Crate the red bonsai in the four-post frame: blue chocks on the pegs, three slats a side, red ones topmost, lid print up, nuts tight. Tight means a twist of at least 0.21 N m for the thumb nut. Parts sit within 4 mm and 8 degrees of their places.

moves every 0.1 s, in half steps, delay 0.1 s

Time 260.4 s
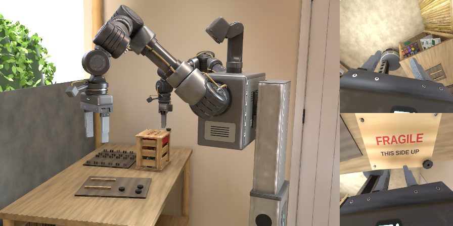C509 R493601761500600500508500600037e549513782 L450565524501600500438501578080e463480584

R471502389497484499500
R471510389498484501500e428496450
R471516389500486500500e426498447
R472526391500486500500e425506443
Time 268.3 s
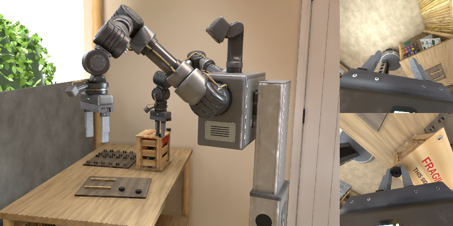C509 R490610746500600500439500579026e537515776 L450565524501600500438500578080e463480584

R500502500501558502500
R500502500501540502500
R499502498500536500500e500500500
R499502498500536500500
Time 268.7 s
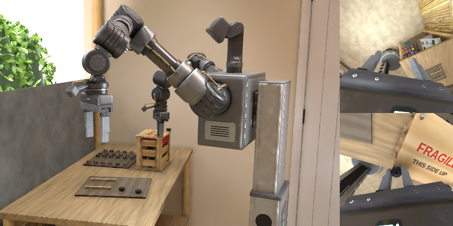C509 R490610746500600500467500594026e537516776 L450565524501600500438501578080e463480584

R499502498500542500500
R499502498501566502500
R499502498500578500512
R499502498500518500500e500498500
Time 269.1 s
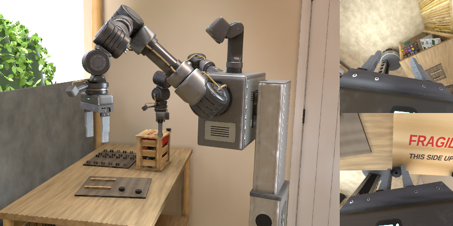C509 R490610746500600500511500599026e537517777 L450565524501600500438501578080e463480584

R499502498501442502500
R500500500501394502500
R502498499500382500500e500486496
R503498501500382500500
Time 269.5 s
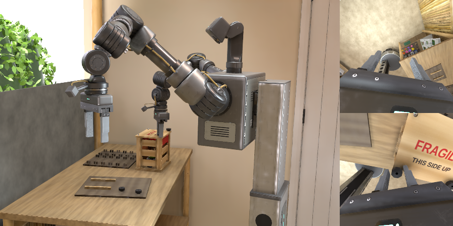C509 R490610746500600500456500590038e537515776 L450565524501600500438500578080e463480584

R500500500500382500500
R498500501500382500500e497486493
R498500501500380500500
R500500500500382500500
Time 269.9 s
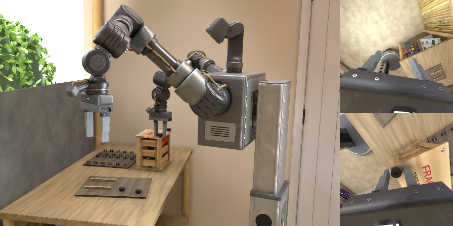C509 R490610746500600499404500528038e537513775 L450565524501600500438501578080e463480584

R502500499500382500500e501502502
R502498499500382500500
R501500502500382500500
R500500500500382500500
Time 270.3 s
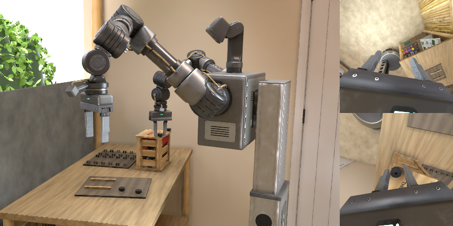C509 R490610746500600499414500449038e536512775 L450565524501600500438501578080e463480584

R500500500500380500500e501504502
R499498498501382502500
R500500500500382500500
R503500501500382500500
